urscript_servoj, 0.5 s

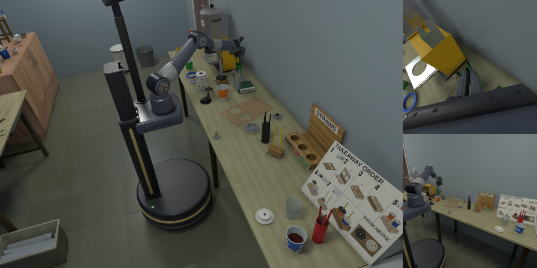R joints -23 68 42 48 37 117, 729 399 1001, 39 65 -65, 84 -54 -4, 6. Torso joints 569. Base. Camera -19 -1521 1938, 15 76 -63, 96 -27 -11
servoj([-0.4096, 1.1891, 0.7247, 0.8382, 0.6416, 2.0354])
rq_move(241)
set_torso([0.569])
set_base([0.000, 0.000, 0.0000])

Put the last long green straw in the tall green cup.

servoj([-0.4085, 1.2397, 0.7317, 0.9007, 0.6038, 1.9574])
rq_move(237)
